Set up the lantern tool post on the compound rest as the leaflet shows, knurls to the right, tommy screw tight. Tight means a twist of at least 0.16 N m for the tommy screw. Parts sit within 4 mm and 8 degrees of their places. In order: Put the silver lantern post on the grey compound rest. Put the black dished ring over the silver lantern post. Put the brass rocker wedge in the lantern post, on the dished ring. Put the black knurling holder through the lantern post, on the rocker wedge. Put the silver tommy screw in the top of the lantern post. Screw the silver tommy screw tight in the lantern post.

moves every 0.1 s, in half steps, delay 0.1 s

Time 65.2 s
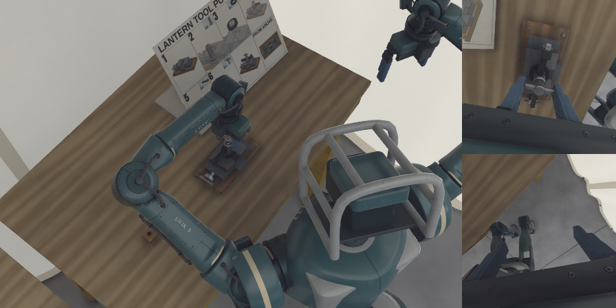C559 R605742454500600500590500543110e661717414 L498784429500600500572500430045e451730370

L498500501502600499500
L499500502502596499500e495516506
L499500502500592500500
L501500502501590502500
L500500500502586501500
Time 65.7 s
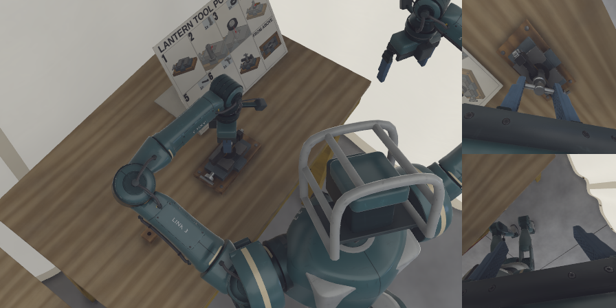C559 R605742454500600500590500543110e661718414 L498784429501600500492500400045e449735371

L500500500502580499500
L500500500500574500500e497510503
L500500500500570500500
L500500500500562500500
L500500500500552500500
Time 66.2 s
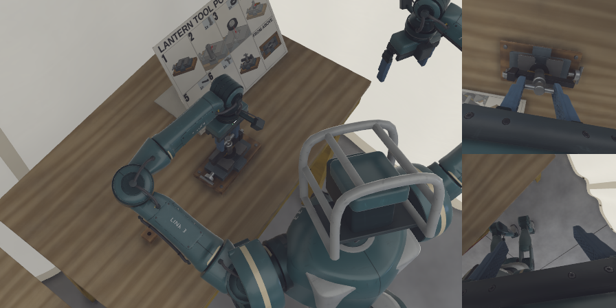C559 R605742454500600500590500543110e661717414 L498784429500600500431500428046e449739373

L500500500500532500500
hold
L499500498500502500490
hold
hold
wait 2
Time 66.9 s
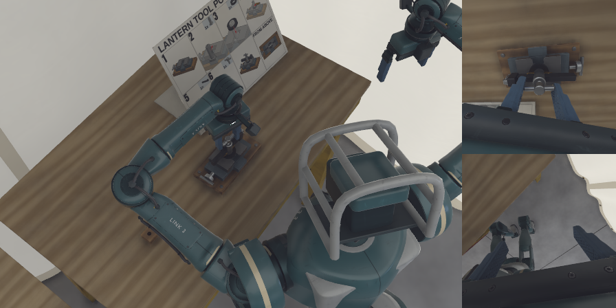C559 R605742454500600500590500543110e661717414 L498784429501600500419501442044e448740373

L500500500500502500514
L500500500500502500510
hold
hold
L500494500
L500484500
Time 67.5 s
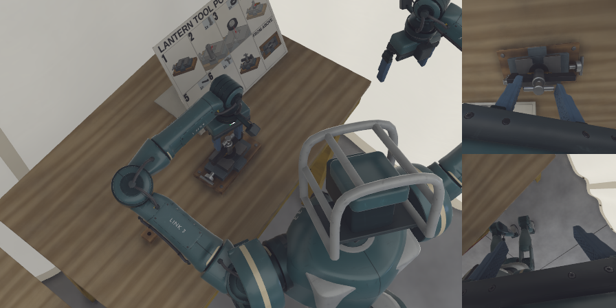C559 R605742454500600500590500543110e661717414 L498784429501600500418501442054e448740373

L501464498
L503442495
L510426483e514460492
L521424465e511456482
L531432447e512452476
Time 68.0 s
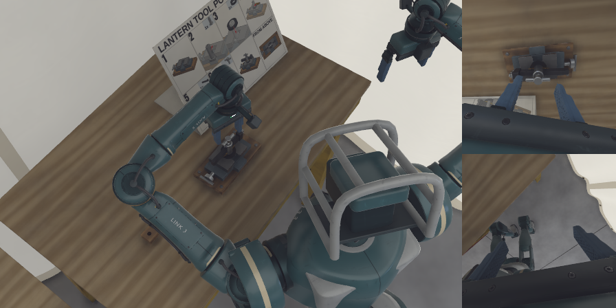C559 R605742454500600500590500543110e661717414 L499772428501600500418501442054e450735372

L533446441e511450468
L529462448e509460473
L521476465
L511488482
L504496493
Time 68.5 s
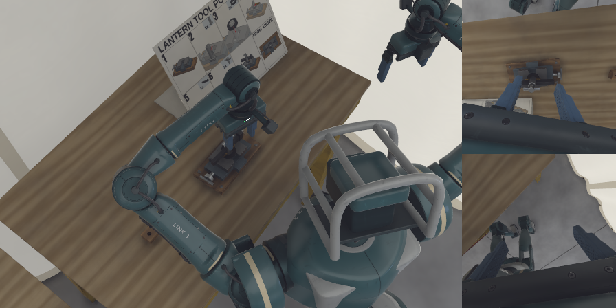C559 R605742454500600500590500543110e661717414 L506759415500600501418501442054e452725366

hold
hold
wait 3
L502500501
hold
hold
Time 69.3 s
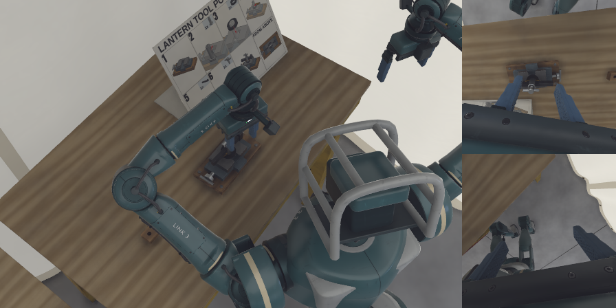C559 R605742454500600500590500543110e661717414 L507759414501600500418501442054e452725366

hold
hold
hold
hold
hold
